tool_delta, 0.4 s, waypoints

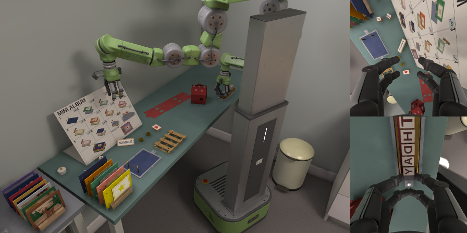R 301 891 1553, -3 100 -4, 82 0 -58, 14, tips 18 -14 145, 18 16 146, -18 4 142, -18 -5 142. L -313 635 1129, 0 100 1, -53 -1 85, 39, tips 18 28 147, 18 -27 146, -18 -27 146, -18 28 146. Base. Camera 925, -1 56 83, 100 2 0

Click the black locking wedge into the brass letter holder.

R500500500500499500502t500499500i500501500m500502501r500499500 L500501500500500500501t500500500i500500500m500500500r500500500 B500500500
